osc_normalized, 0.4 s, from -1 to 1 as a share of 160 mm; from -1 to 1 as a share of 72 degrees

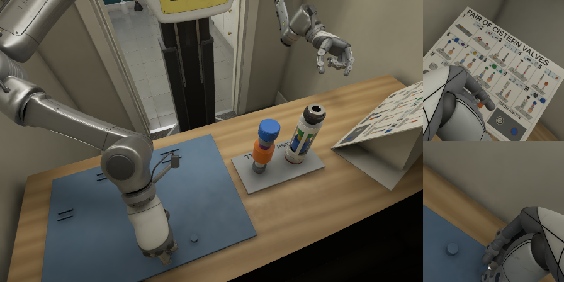R 682 -262 50, 0 0 -100, 100 0 0, 10, tips 16 35 134, 25 58 135, 7 66 135, -11 44 68. L 389 373 165, 78 -48 -41, -52 -85 0, 36, tips 13 -15 134, 16 -87 136, 7 -47 80, -11 -44 71. Base. Camera 845 -191 600, -59 18 -79, 33 94 -3

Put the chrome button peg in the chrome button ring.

[-0.091, 0.332, 0.390, 0.001, -0.003, 0.007, 1.00, 0.001, 0.032, -0.013, -0.002, -0.010, -0.008, -0.004, -0.020, -0.006, 0.000, 0.007, -0.031, 0.000, -0.002, 0.001, 0.000, 0.000, 0.000, 0.31, 0.000, 0.000, 0.000, 0.000, 0.000, 0.000, 0.000, 0.000, 0.000, 0.000, 0.000, 0.000, 0.000, 0.000, 0.000]
